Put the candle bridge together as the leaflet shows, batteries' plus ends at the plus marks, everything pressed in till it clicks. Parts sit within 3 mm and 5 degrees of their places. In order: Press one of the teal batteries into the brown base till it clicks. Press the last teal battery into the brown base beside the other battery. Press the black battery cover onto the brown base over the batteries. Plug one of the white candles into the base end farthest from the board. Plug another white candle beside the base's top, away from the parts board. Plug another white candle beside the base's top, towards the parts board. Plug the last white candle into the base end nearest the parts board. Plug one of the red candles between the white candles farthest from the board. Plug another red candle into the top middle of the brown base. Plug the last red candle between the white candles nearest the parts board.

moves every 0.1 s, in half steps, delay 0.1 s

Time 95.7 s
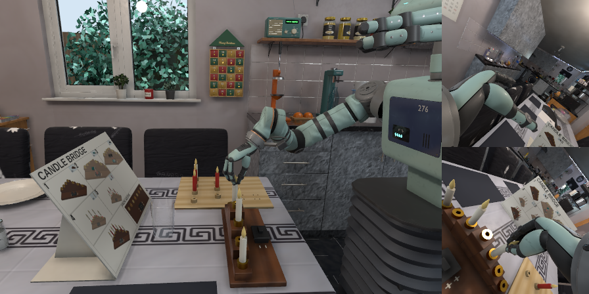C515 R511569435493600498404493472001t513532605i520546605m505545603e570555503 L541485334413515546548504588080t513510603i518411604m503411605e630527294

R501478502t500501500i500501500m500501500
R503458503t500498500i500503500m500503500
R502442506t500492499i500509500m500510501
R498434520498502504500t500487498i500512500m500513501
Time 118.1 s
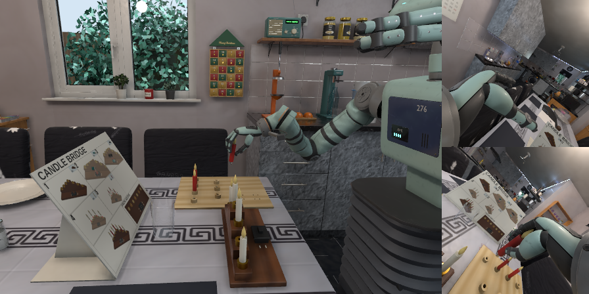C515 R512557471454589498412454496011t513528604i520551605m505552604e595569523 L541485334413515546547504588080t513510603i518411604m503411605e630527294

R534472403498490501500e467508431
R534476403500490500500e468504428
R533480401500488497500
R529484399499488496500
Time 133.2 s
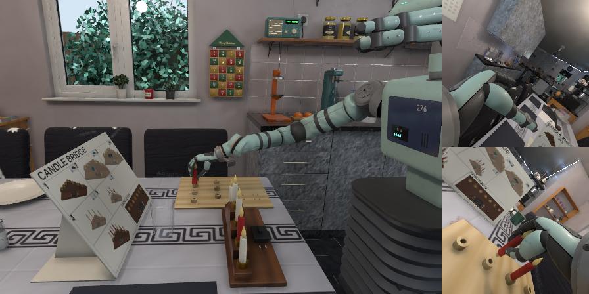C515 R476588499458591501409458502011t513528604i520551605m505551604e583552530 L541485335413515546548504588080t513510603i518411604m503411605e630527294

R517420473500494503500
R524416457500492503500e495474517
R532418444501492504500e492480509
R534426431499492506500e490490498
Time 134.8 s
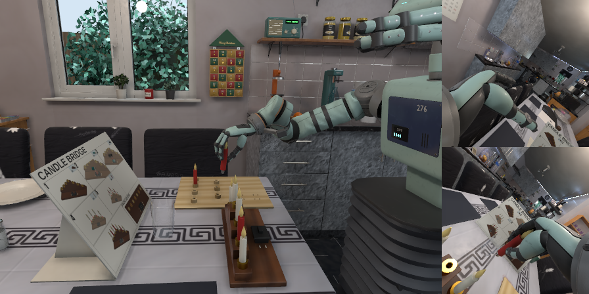C515 R505552433464593492410463476010t511528604i520550605m506551605e567546509 L541486334413515546547504588080t513510603i518411604m503411605e630527294

R539542456501494494500
R525546474t502510497m499495498
R516546487499498498500
R507532497
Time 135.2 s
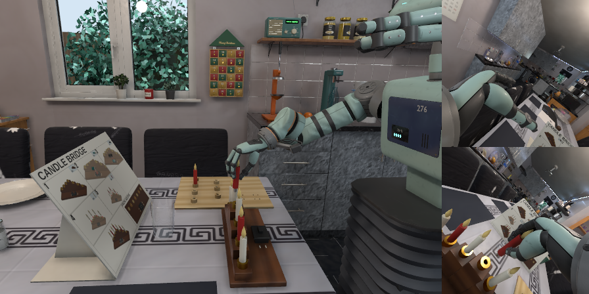C515 R512562424467594491410466473010t512528604i520550605m506551605e568552502 L541485334413515546548504588080t513510603i518411604m503411605e630527294

R503516500
R501506502
R503502503
R503500503
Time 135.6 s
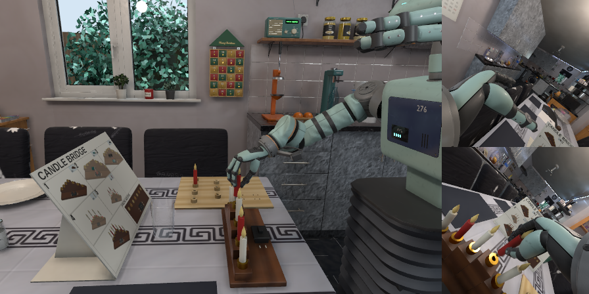C515 R512566423468594491410466473010t512528604i520550605m505551605e570554502 L541485334413515546548504588080t513510603i518411604m503411605e630527294

hold
R501498502
Rt503511497
hold
hold
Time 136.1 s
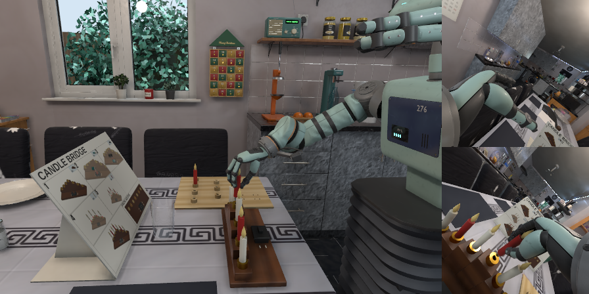C515 R512566423468594491410467473010t512528604i520550605m505551605e570555502 L541485334413515546548504588080t513510603i518411604m503411605e630527294

R504498505
R505502503
R504506502500500497500
R503506503
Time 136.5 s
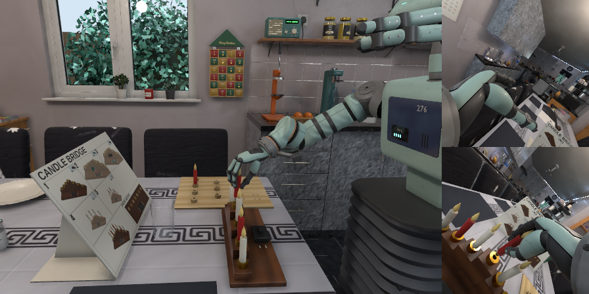C515 R513567423468594491410466473010t513528604i520550605m505550605e570555502 L541485334413515546548504588080t513510603i518411604m503411605e630527294

R503506503500500500500
R503508503
R501508502
R501508502
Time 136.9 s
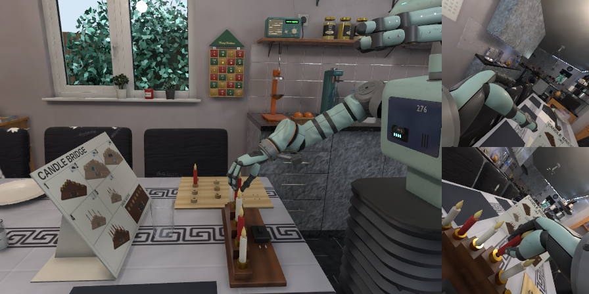C515 R513569423469595491410467473010t513528604i520550605m505550605e571556502 L541485334413515546548504588080t513510603i518411604m503411605e630527294

hold
hold
hold
R501498502t500505498i499497499m500498499
R500500503t500501500i500499500m500499500
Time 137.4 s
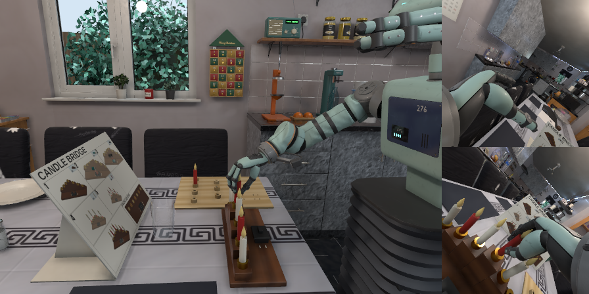C515 R513570423469595491409468473010t513528604i520551605m505550605e571556502 L541485334413515546548504588080t513510603i518411604m503411605e630527294

R500500503t500499500i500501500m500501500e498492504
R500498503t500499500i500502500m500502500e495492504
R500488503502500493500t500498500i500503500m500503500
R497476503505500483500t500498500i500503500m500503500
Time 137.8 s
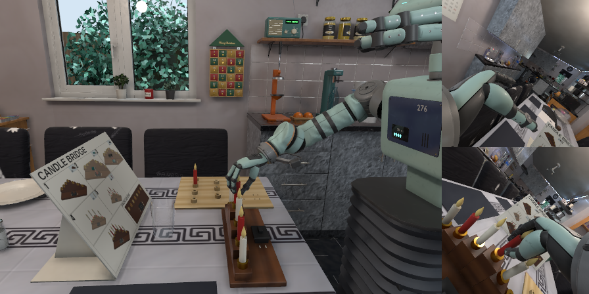C515 R512571423469595491410467473013t513526605i521552605m505552605e571555503 L541485334413515546548504588080t513510603i518411604m503411605e630527294

R497462500507500477500t500497500i500503500m500503500
R497458500509500472500
R498462501507500477500
R500468500505500481500m500501500
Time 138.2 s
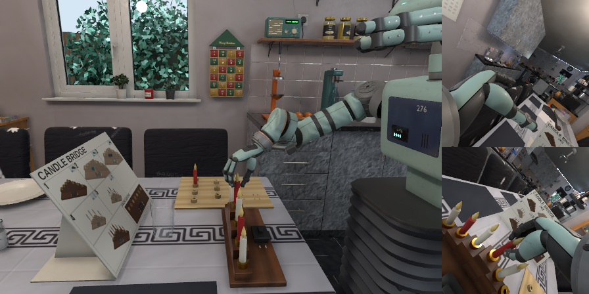C515 R512565423484599496406484471019t513523605i521555605m505555605e566549498 L541485334413515546547504588080t513510603i518411604m503411605e630527294

R501480502
hold
R503496503500500500500
Rt500503500i499498500m500498500
R501498502t500506500i499496500m500496500
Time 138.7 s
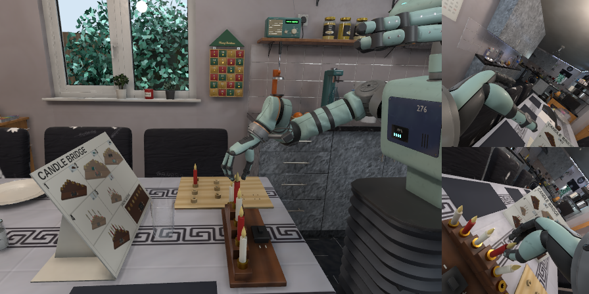C515 R512561423493600498405493471020t513523605i521556605m505556605e564546496 L541485334413515546548504588080t513510603i518411604m503411605e630527294

Ri500496500m500496500
Rt500505500i500496500m500496500
R503498503t500505500i500496500m500495500
Rt500505500i500495500
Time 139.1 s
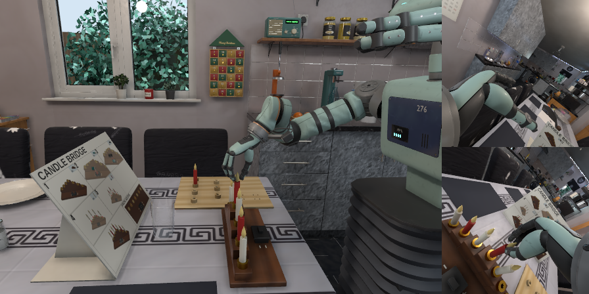C515 R512561423493600498405493471011t513528605i520552605m505552605e564546496 L541485334413515546548504588080t513510603i518411604m503411605e630527294

Rt500505500i500495500m500495500
Rt500500499i500495500m501500500
Rt500504498i500499499m500499499
Rt500509497i499498499m500497498
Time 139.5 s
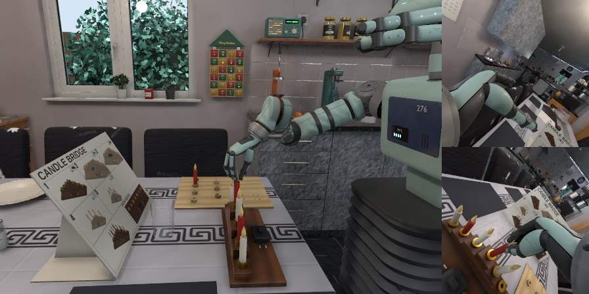C515 R512561423493600498405493471005t513531605i520547606m505548606e564546496 L541485334413515546548504588080t513510603i518411604m503411605e630527294

Rt501512496i499498498m499495498
Rt501509498m500496499
hold
Ri499496499m500496498
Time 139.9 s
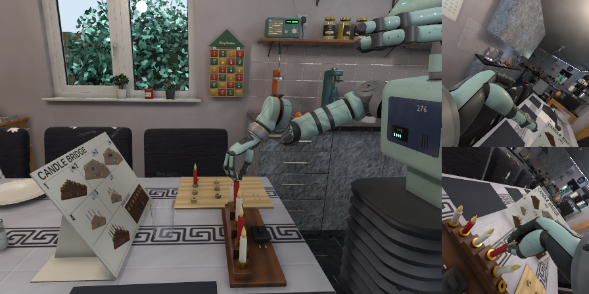C515 R512561423493600498405493471003t513533604i520548605m505549605e564546496 L541485334413515546548504588080t513510603i518411604m503411605e630527294

R501498502
R501500502t501508497
R501502502
R503508503t501509497m499495498
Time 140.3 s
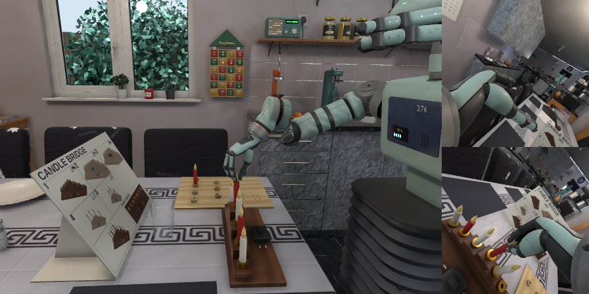C515 R512561423493600498405493471003t513533605i520548605m506548605e564546496 L541485334413515546548504588080t513510603i518411604m503411605e630527294

R503514503t501510497i499495498
R501520502t501510496
R500522503i499494498
R500526503t500510496i499496499
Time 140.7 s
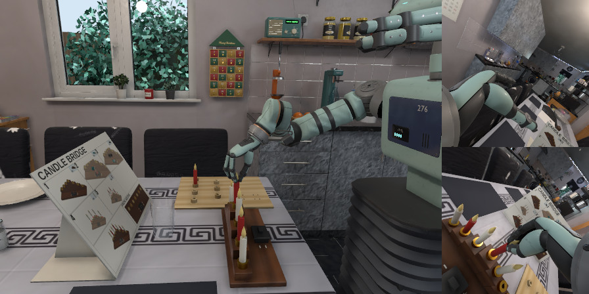C515 R512562423493600498405492471001t513534604i520547605m505547604e564547496 L541485334413515546548504588080t513510603i518411604m503411605e630527294

R500532503
R498530501
hold
hold
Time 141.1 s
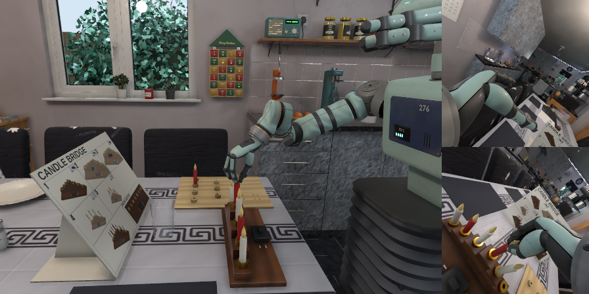C515 R512563423492600497405491471001t513533604i520546605m504547603e564547496 L542485334413514546548505588080t513510603i518411604m503411605e630527294

R498522501t500505498i500498499m500498500
R498516501t500501500i500501500m500499500
R498508501t500499500m500501500
R500498503t500498500i500502500m500502500
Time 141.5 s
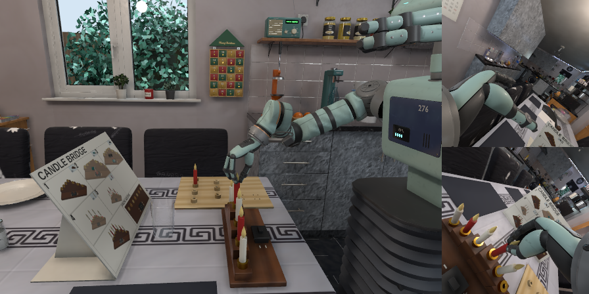C515 R512563423493600498405492471002t513532604i520546605m504547602e564547496 L541485334413515546548504588080t513510603i518411604m503411605e630527294

R500490503t500498500i500503500m500503501
R501478502t500501500i500501500m500501500
R503460503t500494500i500507500m500506501
R502444506t499489500i500511501m500511502
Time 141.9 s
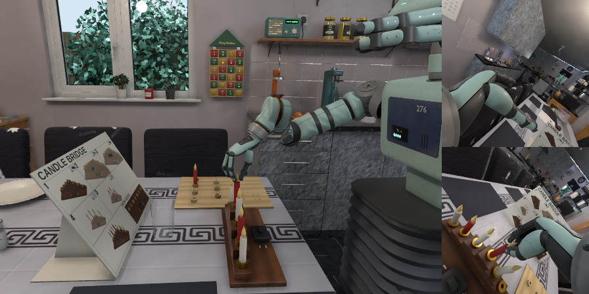C515 R511560423493600498404493471007t513529604i520549605m504549603e564546495 L540485334413515546548504588080t513510603i518411604m503411605e630527294

R498440517500502503500t499487500m501510502
R494440533499504506500t500493500
R484440557497504513500t500498500
R476444579497506518500i500501500
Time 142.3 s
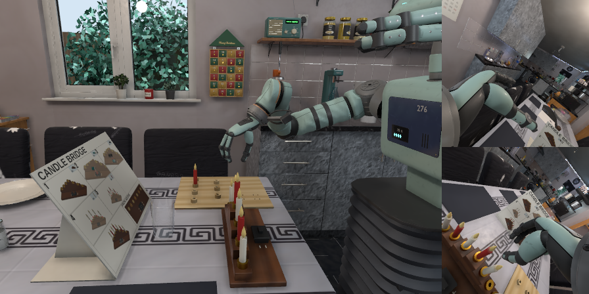C515 R510547428490599497404490473029t513518604i520559606m505560605e561540497 L541485334413515547548504588080t513510603i518411604m503411605e630527294

R470460594495508522500
R467476599495510525500
R465494600496510527500
R465508600497512528500
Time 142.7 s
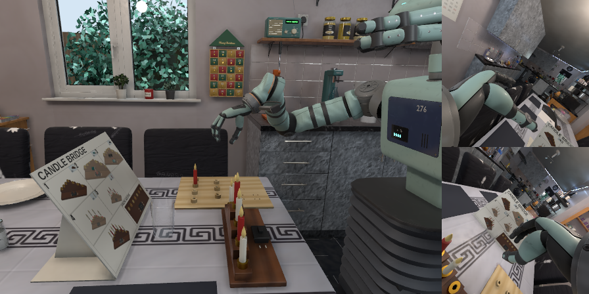C515 R502540448473596495406472480029t513519604i520560606m505560605e565540511 L541485335413515547548504588080t513510603i518411604m503411605e630527294

R465518600497512525500
R465522600498512523500
R464524599498514520500e546512553
R464528599499514514500
